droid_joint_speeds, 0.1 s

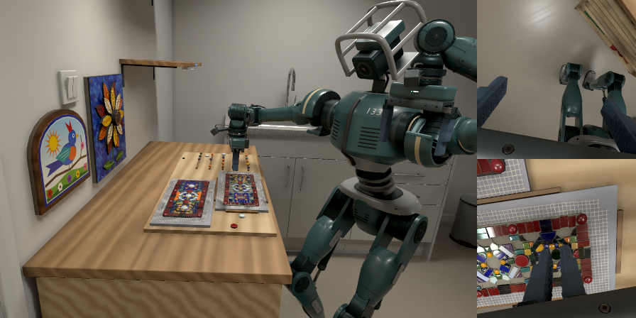R joints 52 70 -48 123 -97 102 74, 366 -317 70, 0 -1 -100, -45 -89 1, 11. L joints 130 65 -91 113 -58 115 -125, 329 292 307, 0 0 -100, 0 -100 0, 110. Torso joints 337. Base. Camera 995 629 449, -54 -79 -29, -84 55 5

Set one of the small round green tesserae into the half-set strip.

[0.60, -0.60, -0.67, -0.04, -0.04, 0.03, 0.77, 1.00, 0.00, 0.00, 0.00, 0.00, 0.00, 0.00, 0.01, 0.00, 0.001, 0.000, 0.000, 0.00]
